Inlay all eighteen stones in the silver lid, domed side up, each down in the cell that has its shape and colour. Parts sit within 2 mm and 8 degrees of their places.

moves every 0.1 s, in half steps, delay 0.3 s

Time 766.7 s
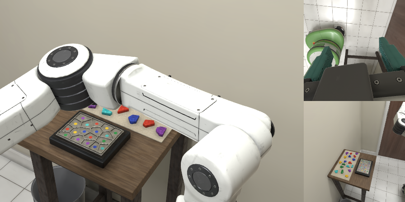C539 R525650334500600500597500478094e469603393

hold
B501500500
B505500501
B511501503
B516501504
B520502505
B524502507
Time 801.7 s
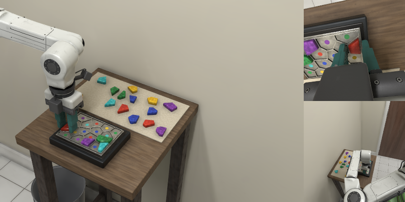C539 R447699463500600500412500548030e372629496

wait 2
R500488500
R501476502500498500510e498478501
R505472509500486500500
R511476519500468500500
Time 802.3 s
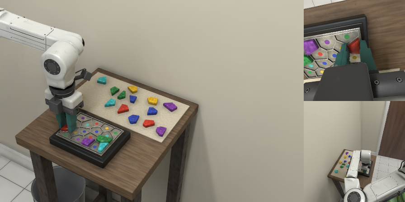C539 R447699463500600500412500548023e372629496

R518484534500448500500
R524488545500432500500
R529494554500422500500e511498504
R530498558500416500500
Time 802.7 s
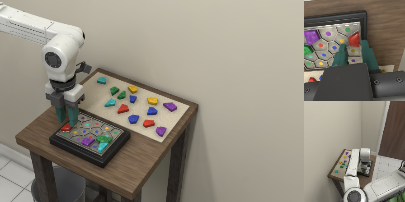C539 R449694466500600500406500533033e372626496

R532500560500414500500
R532500560500414500500
R532502557502414499500e524506504
R532504557502414499500e527502504
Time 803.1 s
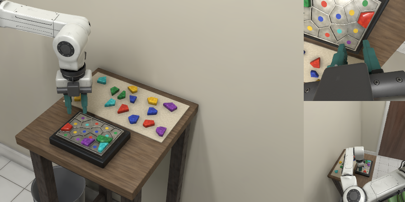C539 R455693478500600500403500476033e375626497

R532506560500414500500e525500505
R532508560500412500500
R530504558500412500500
R530504558503414500500
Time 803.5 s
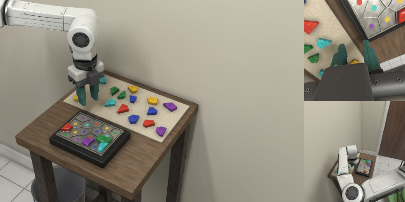C539 R461694490500600500436500423033e380627498

R530510558503414500500e534510503
R532512557500414500500e537504503
R529512554500414500500
R527512551502416499500
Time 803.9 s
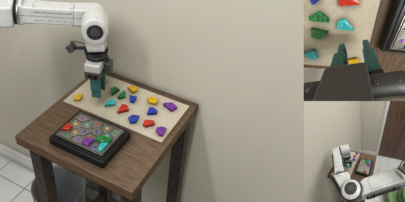C539 R468695503500600500495500400033e387630498

R522510542502422499500
R516514531500432500500e520508499
R511514519500450500500
R507510512502468499500
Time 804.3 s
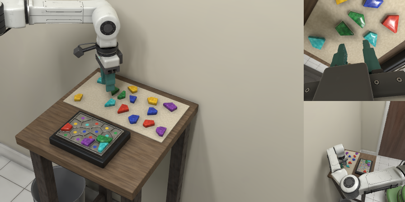C539 R474698514500600500554500416033e394632499

R502506506502484499500
hold
hold
hold
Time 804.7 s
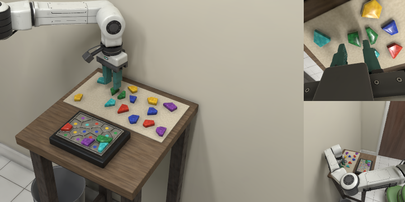C539 R476700518500600500578500438033e396633499

hold
R499516498
R499532498500498500500
R499534498
R500524500
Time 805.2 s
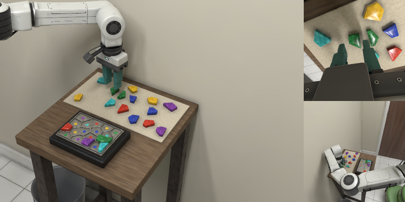C539 R476701518500600500579500438033e396634499

R500512500
hold
hold
R500500500500500500485
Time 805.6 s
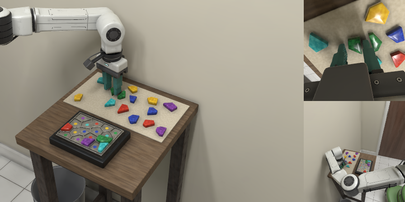C539 R475707518500600500579500439033e396637498

hold
hold
hold
hold
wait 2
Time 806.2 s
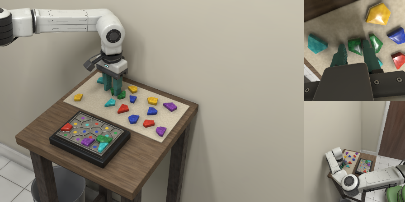C539 R475707518500600500579500439026e396638498

R500498500500500500493
R500498500500500500504
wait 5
R502486499
R502474496
R500462482e498472504
R500460463500498500500
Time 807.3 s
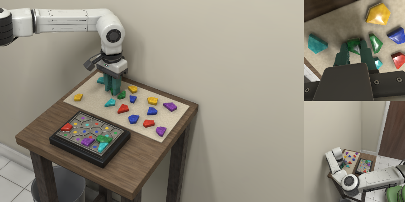C539 R475707518500600500579500439024e396637498

R504462436500496500500
R508468413498494501500
R509476396498492501500e508486501
R510480387500492500500e511486501
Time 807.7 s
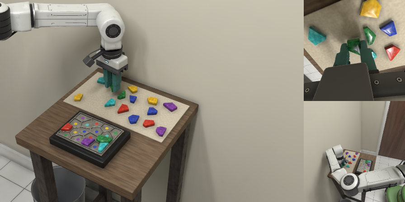C539 R476699513500600500580500440024e395632499

R510486384500492500500e518496500
R510490384498492501500e528502500
R510494390498492501500e536502499
R507498400500494500500e536500499
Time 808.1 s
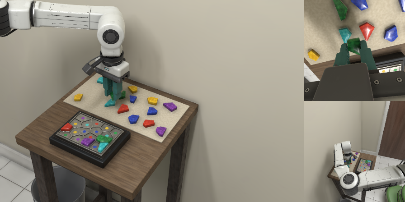C539 R478694491500600501583500444024e397630499

R507502415499494498500e534502497
R506506432499494498500
R504510455498496501500
R502510472498498501500
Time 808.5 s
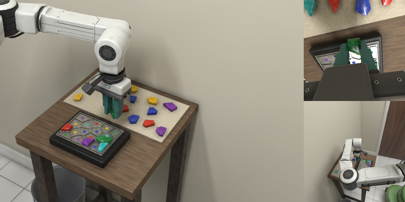C539 R480694468500600501586500449024e405630499

R501506489500498500500
hold
R500500500
hold
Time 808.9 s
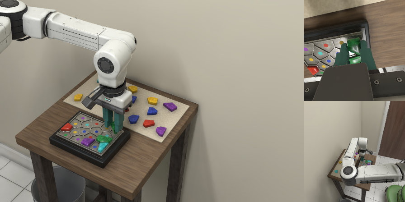C539 R481696460500600500587500451024e408632498

hold
R500506500
R502514499
R502514499
R500510500
R500508500
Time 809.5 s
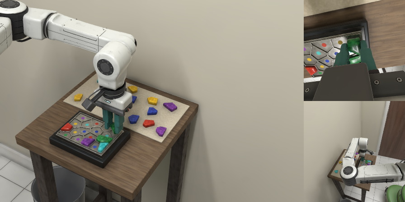C539 R481697460500600500587500451024e408633498

R500508500500500500510
R500504500500500500503
hold
hold
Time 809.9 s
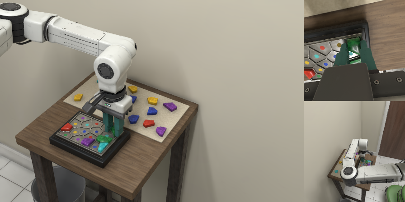C539 R481699460500600500587500451024e408634498

hold
hold
hold
hold
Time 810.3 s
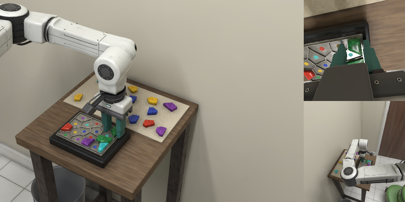C539 R481699460500600500587500451029e408634498

hold
R499486498
R501474502500500500516
R512468521500496500500
R527472545500492500500
R543482571500486500500e514484498
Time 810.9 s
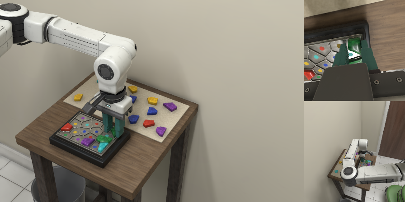C539 R481698460500600500587500451027e408633498

R556492589502482499500e522486498
R564504601502480499500e530494496
R566510607502480499500
R563514604502480499500
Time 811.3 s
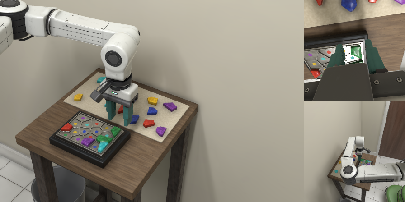C539 R488693471500600500591500458043e411630498

R558516595502478499500
R550520581502480499500
R541520565502484499500e541504487
R526520543502488499500e531504490
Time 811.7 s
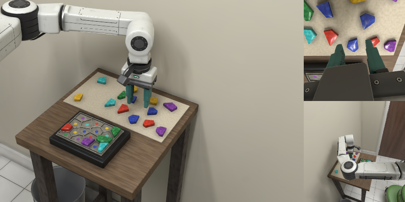C539 R501695493500600500596500472043e420632496

R516518526502492499500
R506514510502496499500
hold
hold
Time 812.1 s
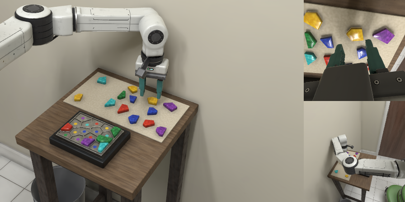C539 R508699505500600501598500483043e427634494

R500516500500502500500
R500530500500504500500
R500532500
R500522500
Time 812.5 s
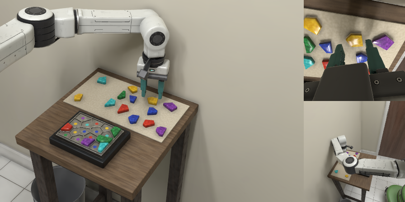C539 R509701506501600501599499483043e427635494

R500514500
hold
hold
R500498500500500500484
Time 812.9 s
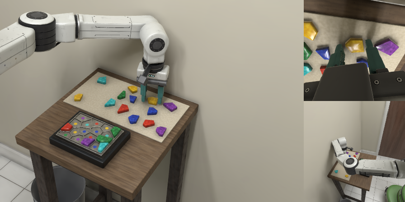C539 R509707506501600501598499482043e427638493

hold
hold
hold
hold
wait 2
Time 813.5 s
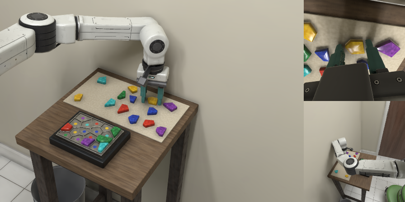C539 R509707506501600501598499482036e427638493

hold
R500486497500500500504
R499474498500502500500
R493468495500516500500
R484470490500534500500
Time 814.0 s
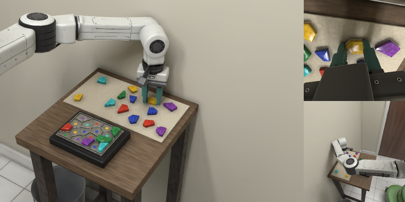C539 R509706506501600501598499482034e427638493

R472472482500554500500e469478513
R461476475500570500500e460478515
R452480470500582500500e448488515
R446482467500588500500e446492514
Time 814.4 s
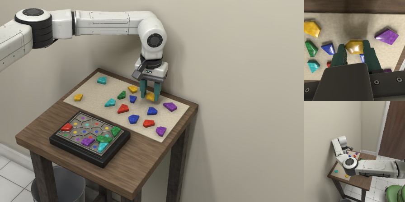C539 R506700504501600501592499460034e423634495

R445484465500590503500e449490511
R445488465500592503500e445490509
R445492465498592501500e447490508
R444492464500590500500
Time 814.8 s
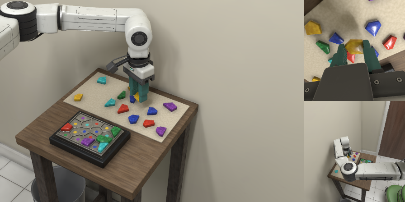C539 R495696497502600501551500414034e412631498

R444492464500590500500
R445492465498592501500e453492503
R445494465498592501500e452490501
R445494465500590500500e457492499
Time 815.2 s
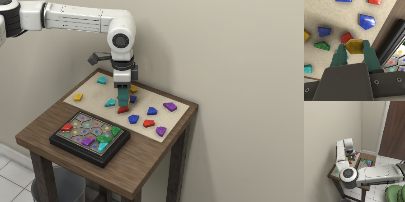C539 R483694489502600500486500401034e400630499

R444496464500590500500e452494499
R445500462501592502500e459496498
R446498464501592502500e456494498
R445500465498592501500e459494495
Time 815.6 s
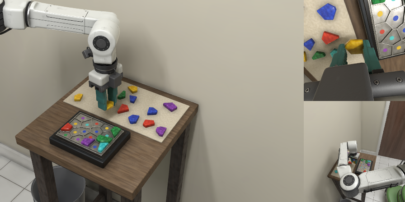C539 R472694482501600499428500431034e390628499

R447500468498590501500e459490495
R453504469498588501500e462498495
R460504474500582500500e469496494
R468506480500572500500
